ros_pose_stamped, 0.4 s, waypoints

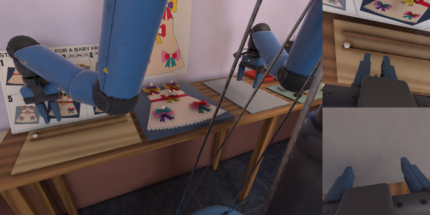R 391 -368 69, 0 0 -100, -100 3 0, 94. L 417 482 67, 0 -2 -100, -4 -100 2, 24. Base. Camera -182 334 389, 80 -33 -50, -39 -92 -1
right_pose: {position: {x: 0.3914, y: -0.3676, z: 0.0693}, orientation: {x: 0.696, y: -0.718, z: 0.000, w: 0.002}}
right_gripper: {position: 0.0940}
left_pose: {position: {x: 0.4165, y: 0.4821, z: 0.0667}, orientation: {x: 1.000, y: -0.018, z: 0.000, w: 0.008}}
left_gripper: {position: 0.0238}
base: {forward: 0.0000, left: 0.0000, turn_left: 0.000}

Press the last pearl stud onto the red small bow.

right_pose: {position: {x: 0.3913, y: -0.3677, z: 0.0695}, orientation: {x: 0.696, y: -0.718, z: 0.000, w: 0.001}}
left_pose: {position: {x: 0.4271, y: 0.5533, z: 0.0608}, orientation: {x: 1.000, y: -0.018, z: 0.000, w: 0.004}}
base: {forward: 0.0001, left: -0.0001, turn_left: 0.000}
